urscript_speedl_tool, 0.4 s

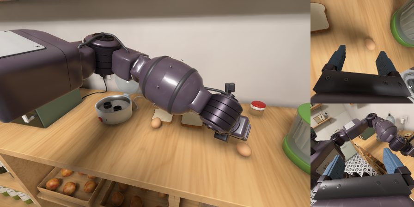R 174 21 14, -73 7 68, 68 22 70, 94. L 225 303 356, 51 70 51, 76 -9 -64, 76. Camera 430, -1 50 87, 100 2 0

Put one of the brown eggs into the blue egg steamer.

speedl(in_tool([0.000, 0.000, 0.000, 0.00, 0.00, 0.00]), a=5) # right
rq_move(0) # right
speedl(in_tool([-0.025, 0.067, 0.089, -0.21, 0.02, 0.49]), a=5) # left
rq_move(49) # left
